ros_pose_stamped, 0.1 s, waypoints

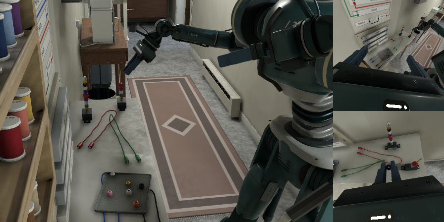R 391 -555 189, 67 -1 -74, -2 -100 -1, 14. L 338 227 485, 46 -77 -43, -88 -48 -9, 110. Base. Camera 701 879 719, -28 -86 -43, -95 30 2
right_pose: {position: {x: 0.3912, y: -0.5547, z: 0.1891}, orientation: {x: -0.933, y: 0.013, z: -0.360, w: 0.002}}
right_gripper: {position: 0.0140}
left_pose: {position: {x: 0.3384, y: 0.2273, z: 0.4855}, orientation: {x: 0.715, y: -0.452, z: 0.476, w: 0.241}}
left_gripper: {position: 0.1100}
base: {forward: 0.0000, left: 0.0000, turn_left: 0.000}

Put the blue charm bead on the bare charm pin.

right_pose: {position: {x: 0.3866, y: -0.5798, z: 0.1906}, orientation: {x: -0.931, y: 0.062, z: -0.360, w: -0.019}}
right_gripper: {position: 0.0096}
left_pose: {position: {x: 0.3384, y: 0.2272, z: 0.4855}, orientation: {x: 0.715, y: -0.452, z: 0.476, w: 0.241}}
base: {forward: -0.0001, left: 0.0002, turn_left: 0.000}
